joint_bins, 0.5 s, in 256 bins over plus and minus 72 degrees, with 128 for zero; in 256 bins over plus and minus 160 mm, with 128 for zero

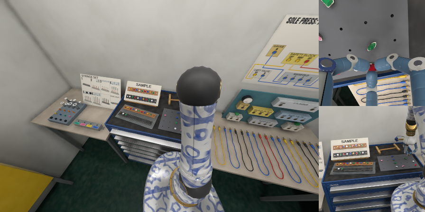R joints -20 19 -52 120 20 50 24, 397 -161 1018, 0 0 -100, 38 -93 0, 10, tips 0 -13 133, 12 6 133, -11 6 133. Torso joints 582. Base. Camera 18 137 1605, 66 -11 -74, -17 -99 0

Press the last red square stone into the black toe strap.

95 126 131 126 125 131 162 0 128 128 128 128 128 128 128 128 128 128 128 128 128
